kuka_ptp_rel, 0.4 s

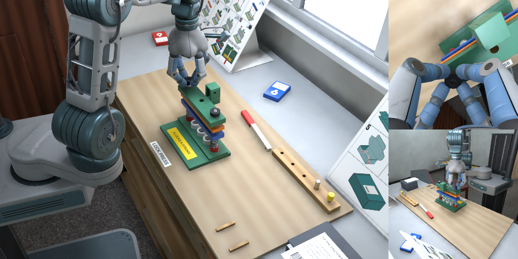R joints 39 -79 12 101 1 67 -162, 473 130 180, 1 0 -100, -93 -36 -1, 21, tips 0 -19 157, 19 0 157, 0 20 157, -21 0 157. Torso joints 539. Base. Camera 217 -793 826, 21 72 -66, 96 -29 -2

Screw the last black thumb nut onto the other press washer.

PTP_REL {A1 0.95, A2 -1.05, A3 0.70, A4 -0.62, A5 0.11, A6 -0.02, A7 5.73}
GRIP(6.3)
